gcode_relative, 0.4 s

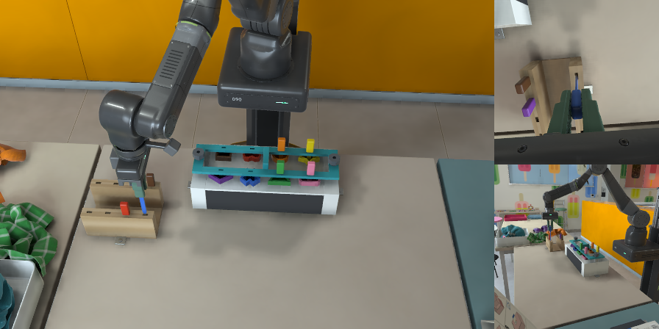R 633 -221 172, 0 0 -100, 100 5 0, 11. Base. Camera 1396 104 1125, -67 -8 -74, -11 99 0

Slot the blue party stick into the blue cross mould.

G91 G1 X-37.8 Y60.1 Z28.8 A0.0 B0.0 C0.0 S7.1
